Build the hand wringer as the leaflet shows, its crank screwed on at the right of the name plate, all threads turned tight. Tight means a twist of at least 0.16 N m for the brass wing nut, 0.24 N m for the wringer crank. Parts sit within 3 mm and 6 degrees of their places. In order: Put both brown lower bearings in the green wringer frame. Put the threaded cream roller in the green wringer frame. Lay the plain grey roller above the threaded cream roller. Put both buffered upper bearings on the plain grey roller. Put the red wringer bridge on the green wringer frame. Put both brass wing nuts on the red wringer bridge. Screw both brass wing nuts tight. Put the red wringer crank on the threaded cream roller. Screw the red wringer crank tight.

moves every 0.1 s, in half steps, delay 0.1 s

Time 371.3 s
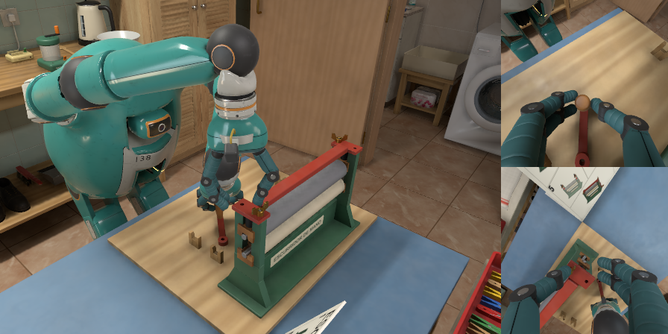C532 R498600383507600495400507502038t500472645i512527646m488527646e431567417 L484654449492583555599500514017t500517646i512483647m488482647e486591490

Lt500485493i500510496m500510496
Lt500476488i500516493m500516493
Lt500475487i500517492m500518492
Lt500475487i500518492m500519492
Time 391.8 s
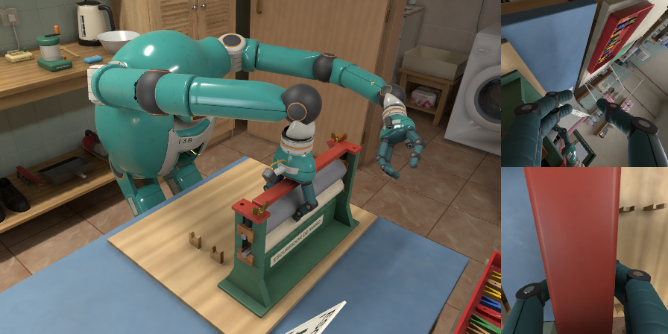C532 R523630414500600501425499566021t500481645i512519646m488519646e455581443 L593626456494538408566432468034t500526646i512475647m488475647e563606577

L418450574
L408480580
L408520580
L413548574
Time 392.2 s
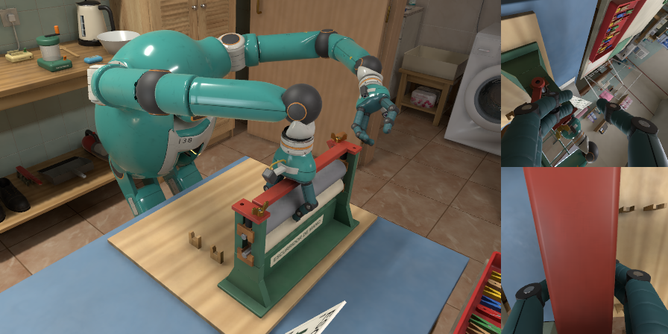C532 R523630414500600501425499566021t500480645i512519646m488519646e455581443 L576614470494537407565431468034t500526646i512475647m488475647e564592598

L436556554501502503500
L465544527
L481542513
L486540511
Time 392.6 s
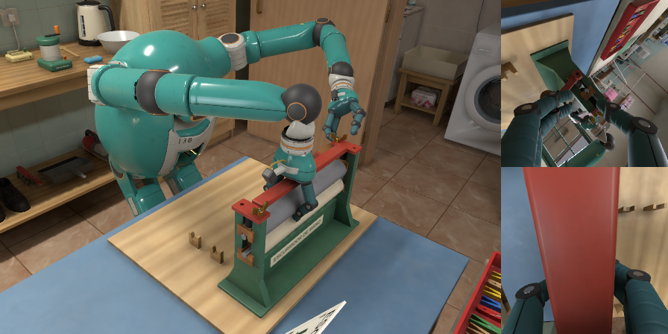C532 R523630414500600501425499566021t500481644i512519646m488519646e455581443 L563623482494537407566432468034t500526646i512475647m488475647e562588610

L488538512
Re497500496 L489542510e499490497
Re499494502 L495566502e507524490
Re501492503 L503596493e513574486
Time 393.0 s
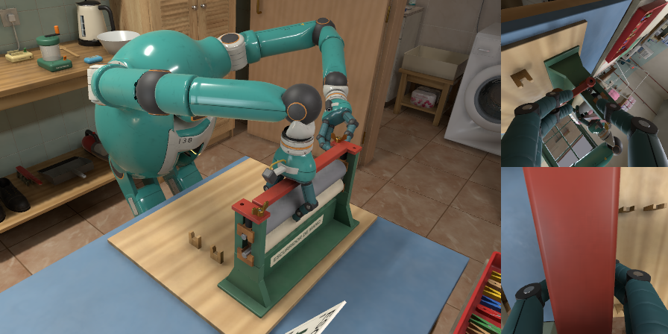C532 R523630414500600501425499566021t500481644i512519646m488519646e455581443 L560632485493537407566432468034t500526646i512475647m488475647e562587611

L526610477i500499500e512568461
L552598456e510512418
L571572436e506488392
L584548427502500501500
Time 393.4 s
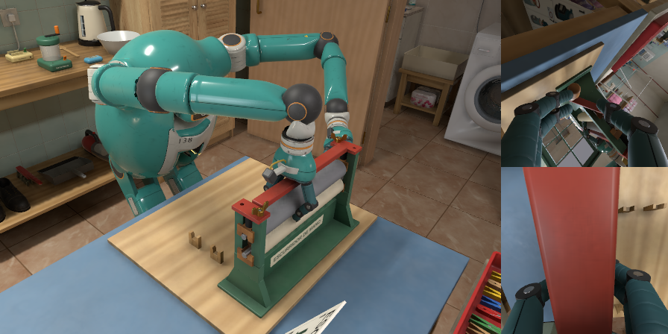C532 R523630414500600501425499566021t500481644i512519646m488519646e455580443 L565653480493537407566432468034t500526646i512475647m488475647e565597601

L590518424
L593486423
Rt500511497i500490497m500491497 L583452429
L572422439
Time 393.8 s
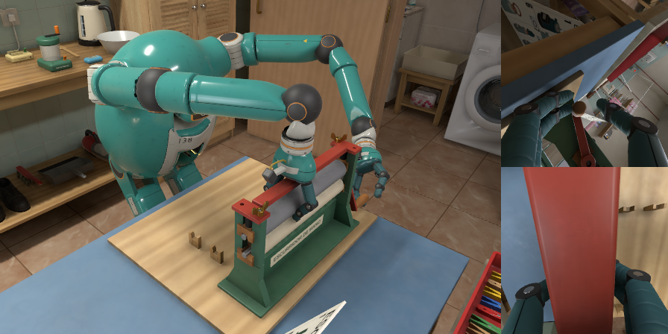C532 R523630414500600501425499566021t500481644i512519646m488519646e455580443 L583658464492538408565432466034t500526646i512475647m488474647e562593575

L549410459
L523418480m500502500
L510446494
Rt500509497m500492497
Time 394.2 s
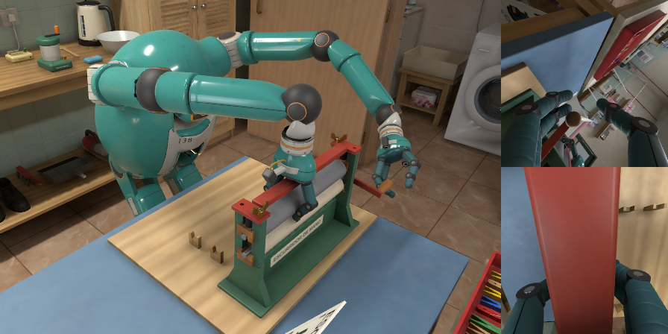C532 R523630414500600501425499566021t500481645i512519646m488519646e455580443 L594641455492538408565432466035t500526646i512475647m488474647e557585563

hold
Ri500491497
L500498500m500502499
L499478502
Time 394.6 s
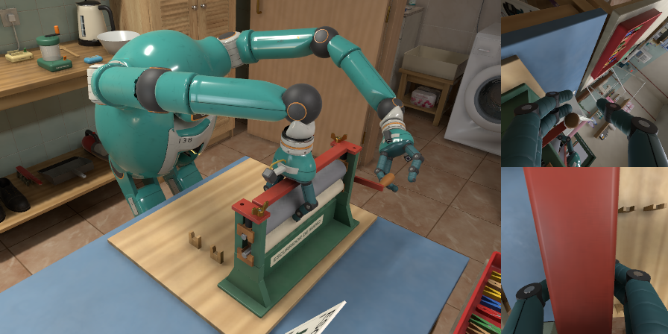C532 R523630414500600501425499566021t500480645i512519646m488519646e455580443 L594638455493538408566432467034t500526646i512475647m488474647e557584563

R501504498 L496448503m500503499
L485422513
R500506500 L469410527
R500508500 L448414544501500503500
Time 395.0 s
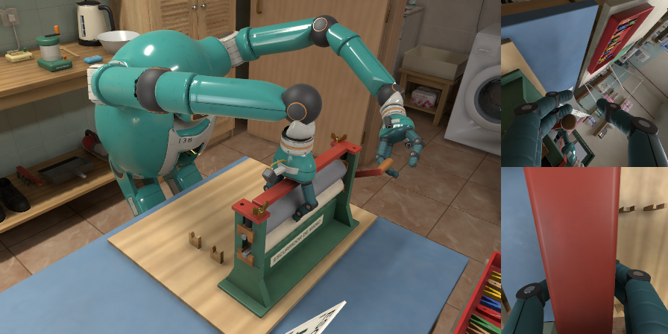C532 R523630414500600501425499566021t500481645i512519646m488519646e455580443 L592626457493538408565432467034t500526646i512475647m488475646e556576566

L429430559505500507500
R501510498 L417464571515500519500e477424580
L411492575527502531500e470432559
Rt500510497i500489496m500491497 L412524568532502540500m500509499e471448533
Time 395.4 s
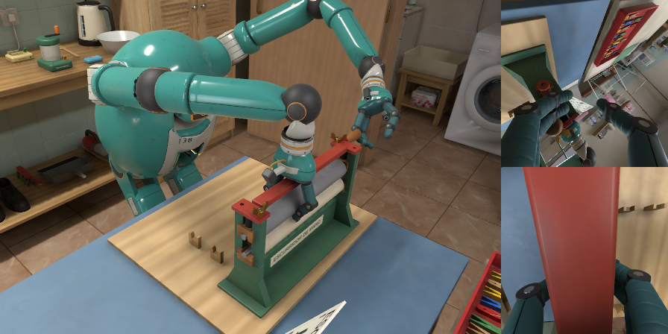C532 R523630414500600501425499566022t500481645i512519646m488519645e455580443 L578617470491544411571440463036t500526646i512475647m488470647e552559582

Rt500511496i500488496m500490497 L409552560534502545500e485474517
Rm500489497 L433598548537500542500m500501500e505508489
Rt500512496 L465624532537500542500m500498501e518536462
Rt500513496 L493632510537502542500m500497501e521558424
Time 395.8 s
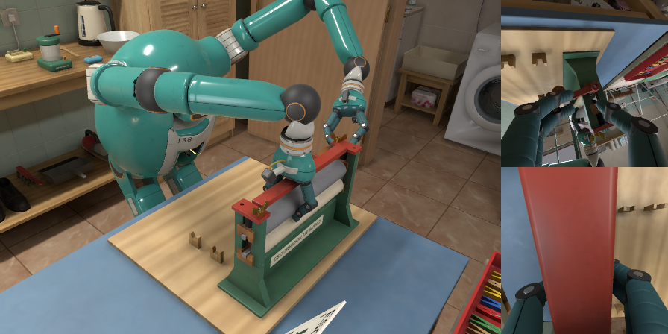C532 R523630414500600501425499566021t500480644i512519645m488519645e455580443 L561631483475559423584474452032t500526646i512476646m488478646e550554587

R501510498i500488496 L517630488536502540500e519580400
L534608470533500534500m500498500
L542582463526500528500
L547554458505500507500
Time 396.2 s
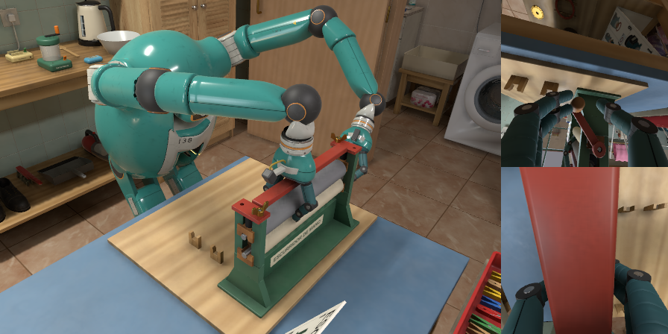C532 R523630414500600501425499566021t500481644i512519646m488519646e455580443 L565656480457567440586510450034t500526646i512475647m488475647e554570567

L548532456471500468500
L550508455445498438500
L549494457440498431500
L543484461444500436500
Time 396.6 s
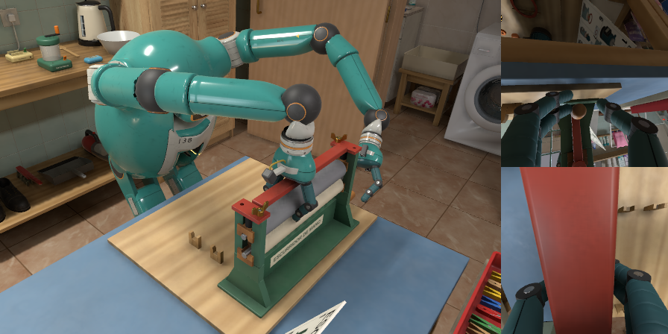C532 R523630414500600501425499566021t500481645i512519646m488519646e455580443 L575662471473560425584477451034t500526646i512475647m488474647e557582564

L539478465449500440500m500501500
L534472470451498445500
L530468475452500448500m500502500
Rt500511496m500490497 L526466477455500450500
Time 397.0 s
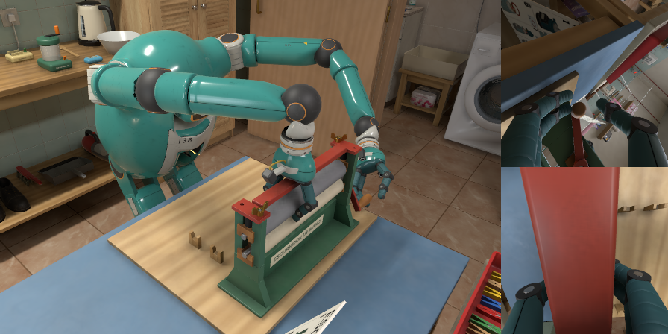C532 R523630414500600501425499566021t500481645i512519646m488519646e455580443 L583657463494536407563429469034t500526646i512475647m488474647e563596578

L523466480460500454500
L516472485468500465500m500503499
L510484494482500482500
L504494497
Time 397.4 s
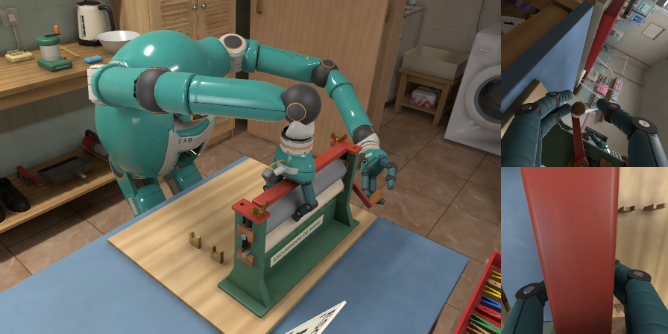C532 R523630414500600501425499566021t500481644i512519645m488519645e455580443 L588651460501512401539409489034t500526646i512475647m488474647e564616584

L499498497498500499500m500503499
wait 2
Lm500503499
hold
L505492494
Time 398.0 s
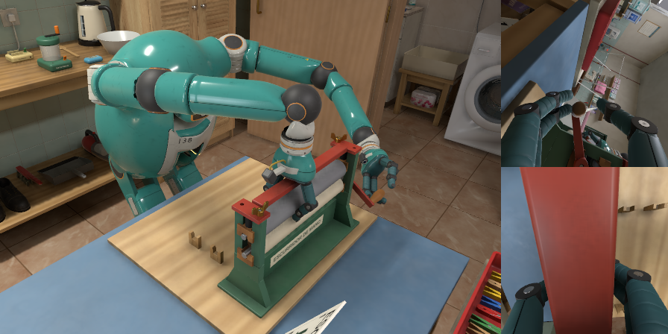C532 R523630414500600501425499566021t500481644i512519645m488519646e455580443 L588650460501511401538408490034t500526646i512475647m488475646e563617584

L511482490
L515474487m500503500
L512476488
L508484493
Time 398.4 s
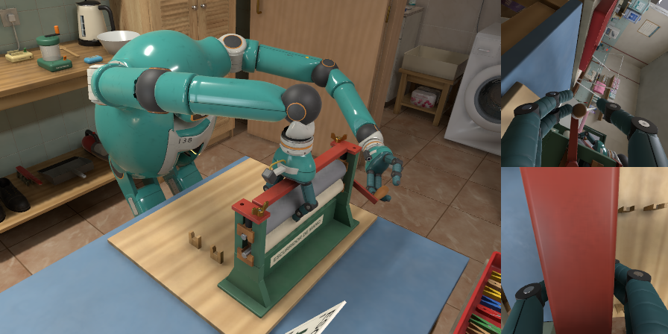C532 R523630414500600501425499566021t500481644i512519645m488519646e455580443 L590646458501511401538408490034t500526646i512475647m488475646e564615582

L504494497
hold
Lm500501500
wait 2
L501502498m500501500
L502504496
Lm500501500
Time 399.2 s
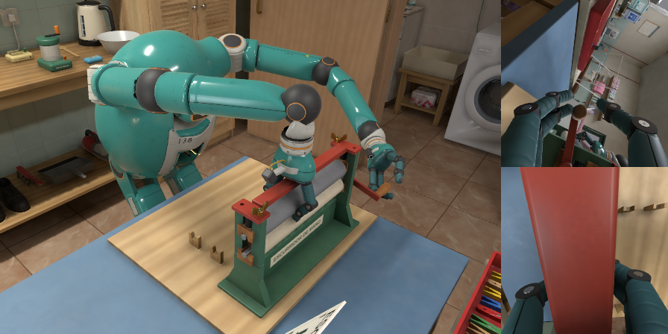C532 R523630414500600501425499566021t500481644i512519645m488519645e455580443 L591645458501511401538408490033t500526646i512475647m488476647e564613581

Lm500500499
Lm500499500
hold
L501496498
L504486495
L508476493
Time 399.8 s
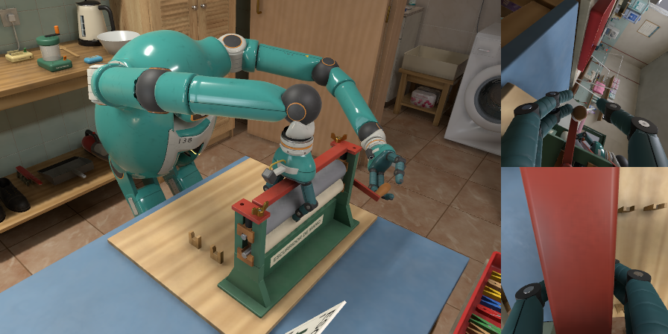C532 R523630414500600501425499566021t500480644i512519645m488519645e455580443 L591645457501511401539408490034t500526646i512475647m488475647e564613581

Rt500512496i500487495m500489496 L508470493
L504476495
L504486497
hold
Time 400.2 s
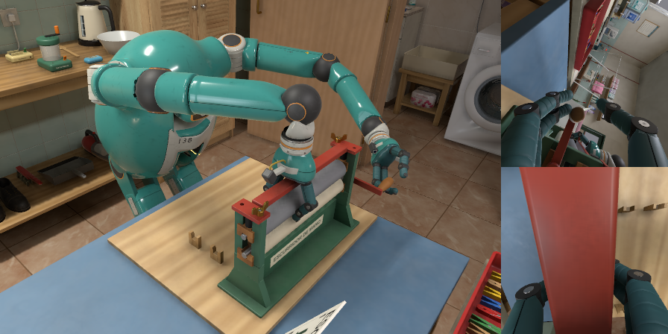C532 R523630414500600501425499566021t500480644i512519645m488519645e455580443 L592639456501511401538408490034t500526646i512475647m488474647e564609580

hold
L501484498m500502500
L502466496m500502499
L498456499m500503499
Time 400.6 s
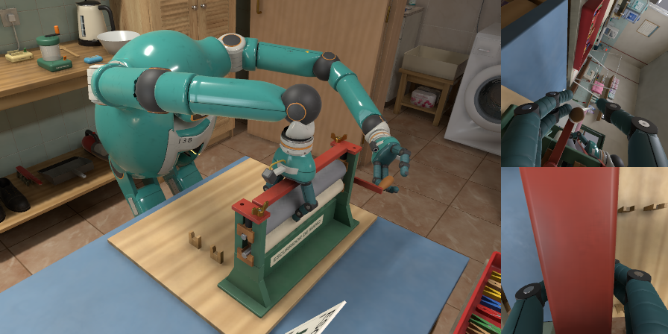C532 R523630414500600501425499566021t500481644i512519645m488519645e455580443 L592638456501511401538408490035t500526646i512475647m488473647e564608580

L497466501
L499480502
L500494500m500503500
hold
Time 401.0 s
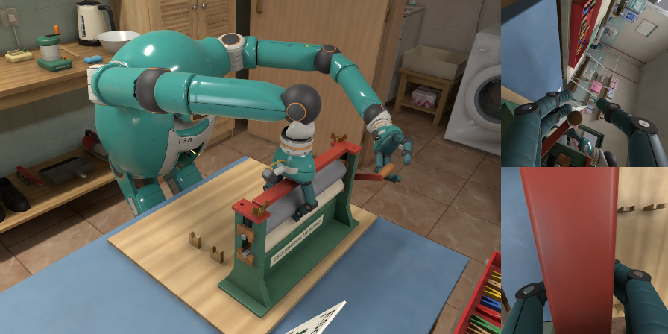C532 R523630414500600501425499566021t500481644i512519645m488519645e455580443 L592630456501511401538408490034t500526646i512475647m488474646e564602581

hold
L497484501505500507500
L494464504511500514500
L481442513520500523500
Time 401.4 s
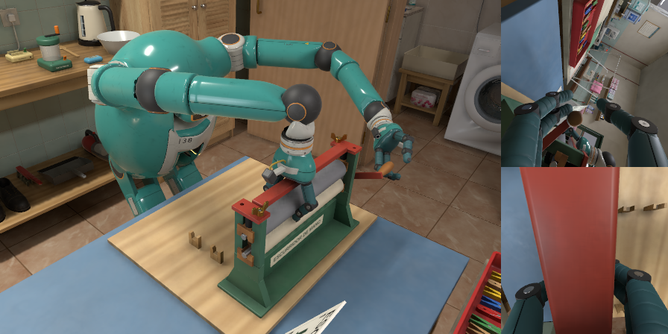C532 R523630414500600501425499566021t500481644i512519645m488519645e455580443 L591628457500513401541410488034t500526646i512475647m488475647e564600581

L467438526528500529500m500502499
L453440542529498532500
L444458551530498534500
L436480558530500534500
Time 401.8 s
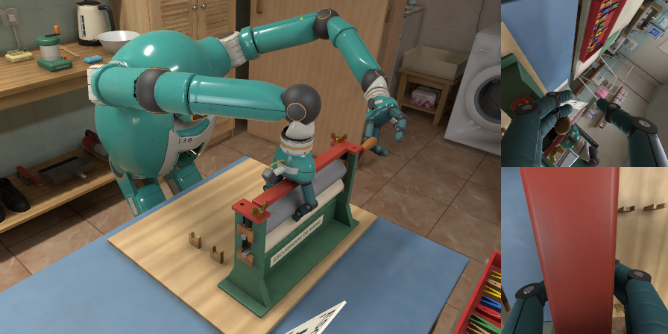C532 R523630414500600501425499566021t500481644i512519645m488519645e455580443 L583616463496531405559424473034t500526646i512475647m488474647e560575584

L433494561529500536500e457412524
L431514560529500536500m500508499e463432518
Rt500513496i500485494m500487496 L424528557530502539500m500510498e467444504
L426554544532504540500e477466482
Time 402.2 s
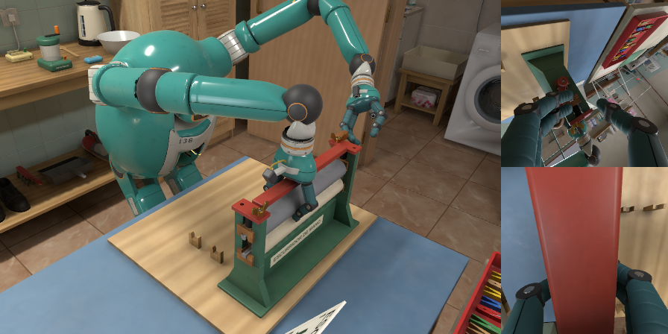C532 R523630414500600501425499566021t500481644i512519645m488520645e455580443 L571619477488548413575447461032t500526646i512475647m488478646e552558590

L450590534534502536500m500499500e495498469
Ri500486495 L474608523534502536500m500497501e511526454
L489610510532500535500m500496501e517542442
L508608493530500534500e517558419
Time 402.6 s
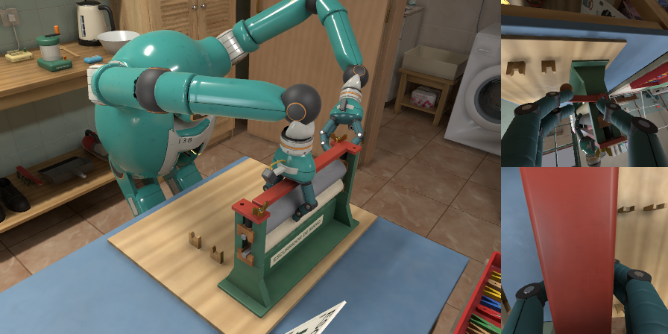C532 R523630414500600501425499566021t500481645i512519645m488519645e455580443 L560637484472561426585480451032t500526646i512476647m488477646e551556585

L524602478530500534500e515576405
Rt500513496i500487495m500489497 L538586467527500531500e508586409
L544568464523500526500
L546548460500500500500
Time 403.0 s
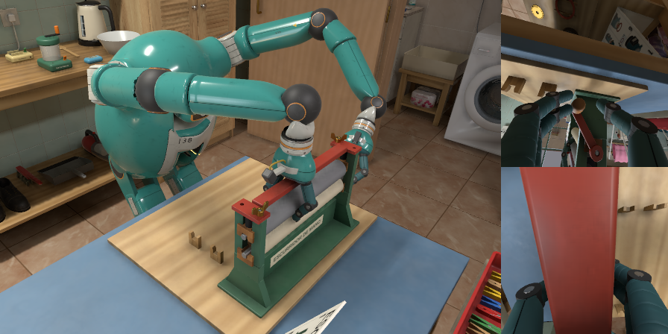C532 R523630414500600501425499566021t500481645i512519645m488519645e455580443 L565657480456567440586511450034t500526646i512475647m488475646e554572566

L549526455465500458500
L551506454443500435500
L549494459440498431500
L543484461444498436500
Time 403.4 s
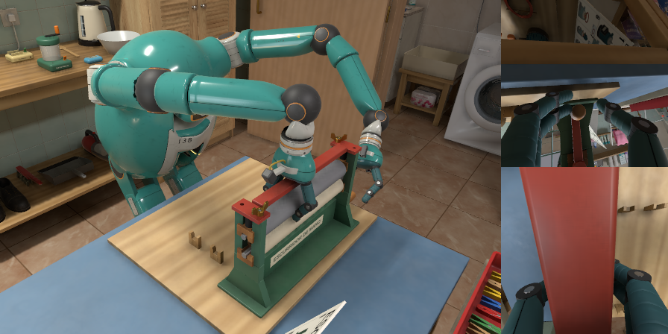C532 R523630414500600501425499566021t500481645i512519645m488519645e455580443 L576662470474559424583473451034t500526646i512475646m488474647e557583565

Rt500512496 L537476465450500443500
L535470468453500446500m500502500
Rt500511497 L531466473454500449500m500504500
Rt500510497 L525464476455500451500m500506500
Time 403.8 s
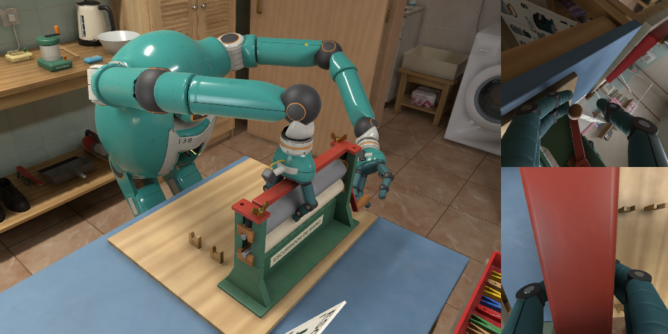C532 R523630414501600501425500566021t500481644i512519645m488519646e455580443 L584657463494535406562428469036t500526646i512475647m488470647e564598579

Rm500488496 L521462479459500456500m500508499
L515470483469498467500m500511499
L508480488m500512498
Lm500514498
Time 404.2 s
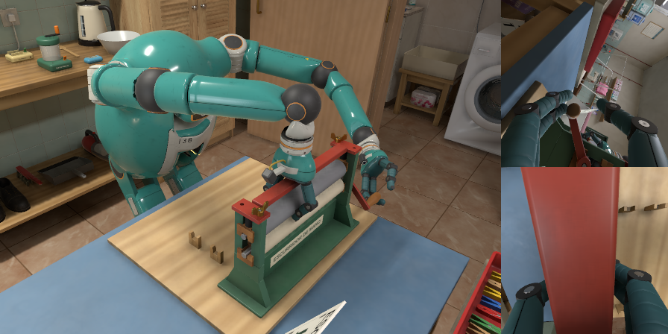C532 R523630414501600501425500566020t500482644i512519645m488520646e455580443 L588652460501512401539408489037t500526646i512475647m488468648e564617584

L500494496m500514497
Lm500516497
Lm500516496
Rt500504500i500493498m500493498 L499496497499500502500m500516496
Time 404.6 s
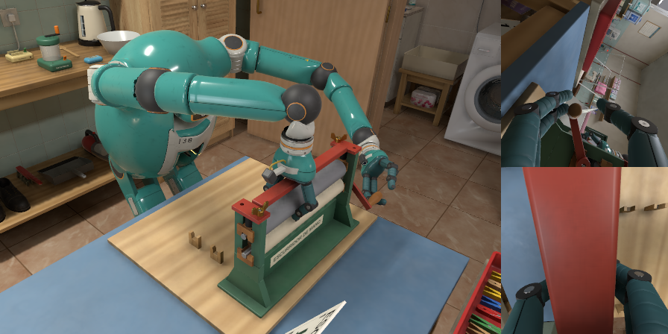C532 R523630414500600501425500566020t500483643i512519645m488520646e455580443 L588651460501511401538408490036t500526646i512475647m488470648e563618585

Rt500499500i500499500m500499500 L498498499502500505500m500516496
R500508500t500498500i500502500m500502500 L496502503505500509500m500517496
R500504500t500497500i500503500m500503500 L497506507508500511500m500516495
Rt500496501i500504500m500503500 L502510514512500512500m500512496
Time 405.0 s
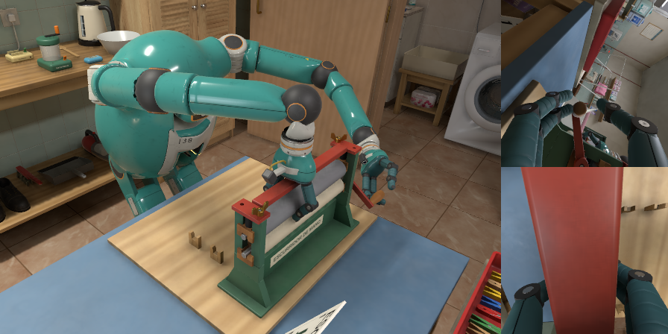C532 R523630414500600501425500566023t500481643i512521646m488522646e455580443 L588651460501514401542410488032t500526646i512475647m488478646e564617584

R500500500t500490501i500508500m500508500 L511510523512500512500m500508497
R500498500t500478502i500517501m500516500 L517504533512500512500m500503499
Rt500474501m500516500 L519496544511502510500m500499500
Rt500485501 L514482553514506509500m500492503
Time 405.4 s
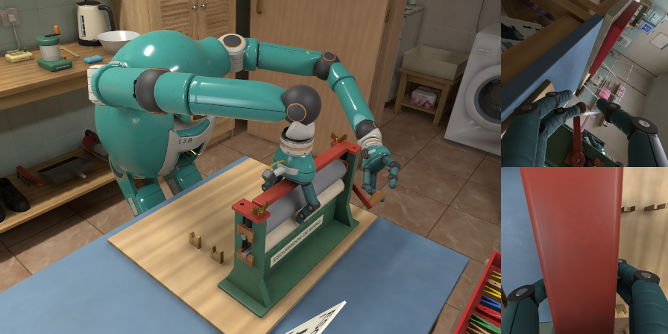C532 R523630414500600501425500566047t500467645i512532646m488532647e455580443 L590652466499521402550415481028t500526646i512475647m488487643e565610586

Rt500496500i500505500 L508470562517508510500m500490503
R500498500 L500454560520508514500m500491503
R500496500 L492442554523508516500
R500488500i500501500 L485432541525510517500
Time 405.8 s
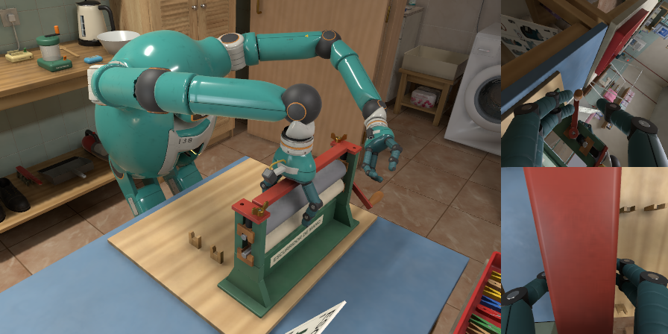C532 R523630414500600501425500566064t500458645i512539646m488540646e455580443 L591644478492533406555423468033t500526646i512475647m488477646e565593592

R500476500 L480426528526510515500
R500460500 L478426518526508515500m500499500
R500444500 L480432510523508513500
R500432500498500499500 L484448506518506509500
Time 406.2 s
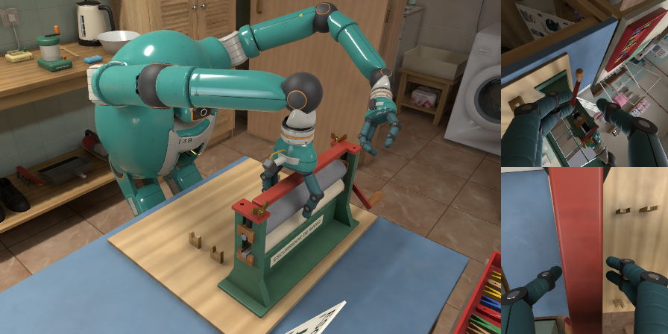C532 R523623414501600501425500566064t500458645i512539646m488540646e456578445 L587629484482548414561437452034t500526646i512475647m488476647e559572592

R498426499495500496500 L489466504511504505500
R488426501495500496500 L493482501505502503500
R471436506495500496500
R450450511495500496500
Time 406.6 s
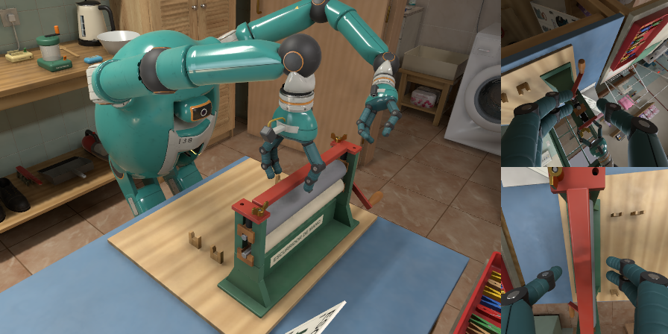C532 R521607414503600499425503566064t500458645i512539646m488540646e457571448 L584622485478553418562443446034t500526646i512475647m488475647e556564590

R429464514497500496500
R414474518
R405482523
R406486524 L500500500
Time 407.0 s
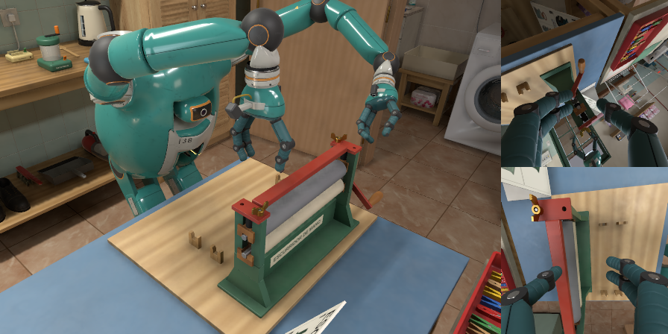C532 R505600418506600496425507566064t500458645i512539646m488540646e436564439 L584622485478553418562443446034t500526646i512475647m488475647e556564590

R417490520
R435492515e433492492
R457494510
R477496507
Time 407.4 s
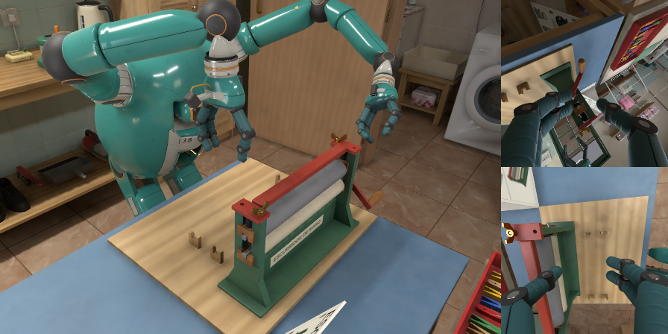C532 R489598421506600496425507566064t500458645i512539646m488540646e417562435 L584622485478553418562443446034t500526646i512475647m488475647e556564590

R490500502
hold
hold
hold
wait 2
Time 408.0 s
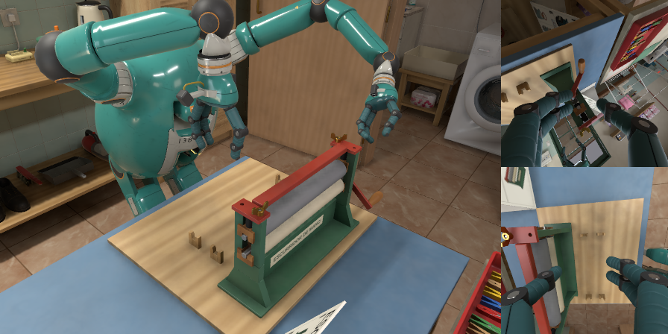C532 R487597422505600496425506566064t500458645i512539646m488540646e414561435 L584622485478553418562443446034t500526646i512475647m488475647e556563590

L498498499
hold
hold
hold
hold
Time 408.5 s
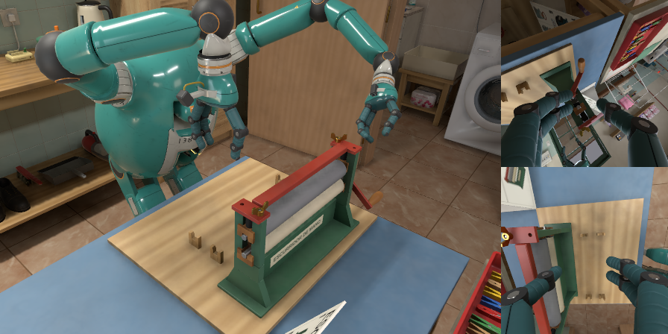C532 R487597422505600496425506566064t500458645i512539646m488540646e414561435 L584622485478553418562443446034t500526646i512475647m488475647e555563590

hold
hold
hold
hold
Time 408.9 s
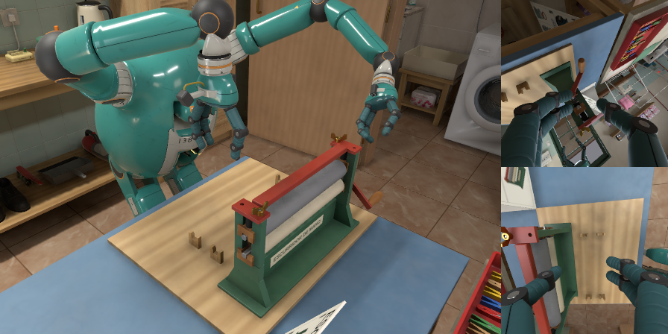C532 R487597422505600496425506566064t500458645i512539646m488540646e414561435 L584622485478553418562443446034t500526646i512475647m488475647e555563590

hold
hold
hold
hold
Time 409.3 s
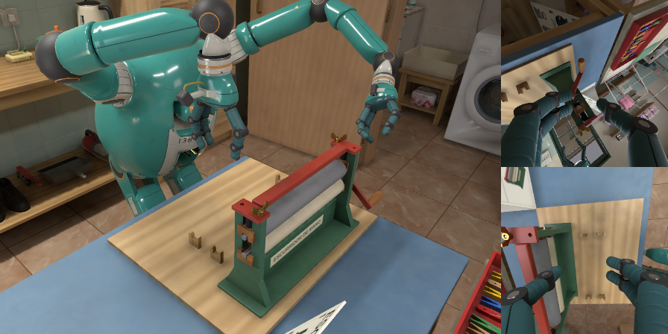C532 R487597422505600496425506566064t500458645i512539646m488540646e414561435 L584622485478553418562443446034t500526646i512475647m488475647e555563590

done
